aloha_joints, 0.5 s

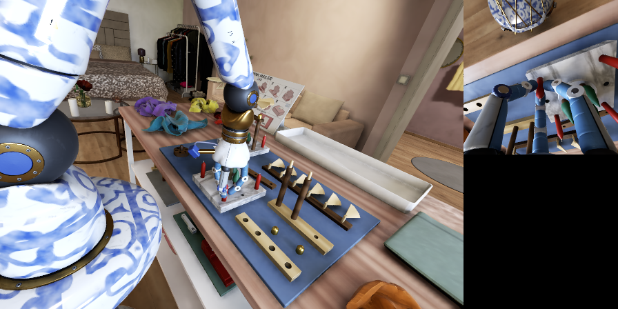R joints 0 19 5 130 -3 32 -34, 403 27 66, 0 0 -100, 76 65 0, 11, tips 0 -14 146, 11 7 146, -11 6 147. Torso joints 526. Base. Camera 129 -324 408, 54 70 -47, 82 -55 14
[0.003, 0.327, 0.087, 2.262, -0.045, 0.553, -0.588, 0.08, 0.000, -0.014, 0.146, 0.011, 0.007, 0.146, -0.011, 0.006, 0.147, 0.526, 0.000, 0.000, 0.000]

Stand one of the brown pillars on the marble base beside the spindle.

[0.003, 0.327, 0.087, 2.262, -0.045, 0.553, -0.588, 0.18, 0.000, -0.022, 0.146, 0.018, 0.010, 0.146, -0.018, 0.010, 0.147, 0.526, 0.000, 0.000, 0.000]
